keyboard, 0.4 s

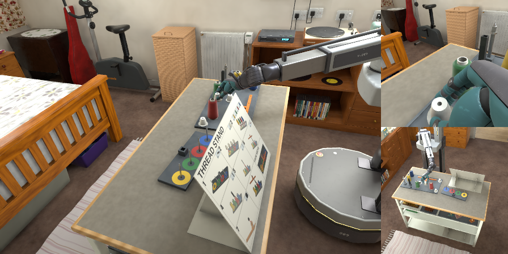R 91 612 1090, -67 74 -3, -3 1 100, 24, tips 15 27 122, 24 65 123, 7 67 123, -8 28 65, -17 31 57. Base. Camera 703, -5 59 81, 100 8 0

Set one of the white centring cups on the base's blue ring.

> d28 r29 s44 q16 x15
